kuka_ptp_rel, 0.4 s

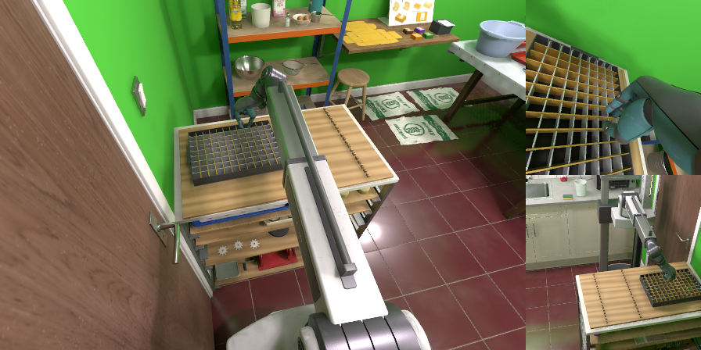R joints 1 92 279 33 -78 -69, 837 93 1021, -2 -1 -100, 42 91 -2, 13, tips 15 34 122, 24 61 123, 6 61 123, -8 31 78, -18 32 70. Torso joints 698. Base. Head -10 50. Camera 30 158 1673, 63 -11 -77, -17 -99 0

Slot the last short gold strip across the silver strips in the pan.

PTP_REL {A1 4.13, A2 0.81, A3 2.3, A4 -1.20, A5 1.48, A6 4.58}
GRIP(13.4)
